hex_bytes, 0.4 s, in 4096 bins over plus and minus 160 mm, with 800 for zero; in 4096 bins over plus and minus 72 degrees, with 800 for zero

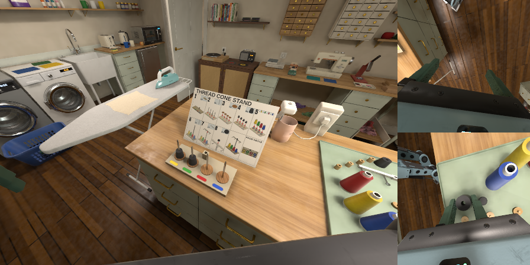R 590 452 8, -43 87 23, 50 2 86, 36. L -414 255 94, 1 100 0, -86 1 -51, 110. Base. Camera 565, 0 67 74, 100 0 0

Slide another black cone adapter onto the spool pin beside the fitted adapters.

802805802800800800FFF8008008008008008000007C655A800
